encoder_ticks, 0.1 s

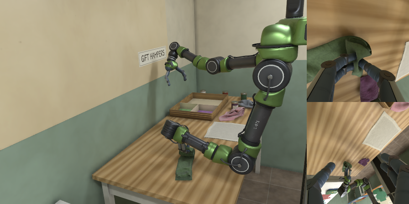R joints 17 74 40 39 -109 150, 714 -334 1133, -42 22 -88, -76 -61 21, 100, tips 0 -59 146, 12 57 147, -12 58 147. L joints -2 9 102 66 -103 106, 495 53 851, -4 -40 -92, -11 -91 40, 2, tips 0 8 145, 12 -11 148, -12 -12 146. Torso joints 568. Base. Camera 20 1164 1500, 49 -82 -29, -87 -49 -8
2243,2892,2498,2487,808,3760,100,0,-59,146,12,57,147,-12,58,147,2028,2148,3203,2804,879,3254,2,0,8,145,12,-11,148,-12,-12,146,568,0,0,2048

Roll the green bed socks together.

2242,2891,2499,2486,807,3760,100,0,-60,146,12,58,147,-12,58,147,2099,2113,3193,2910,925,3226,0,0,-14,133,12,10,138,-12,3,139,568,0,0,2048
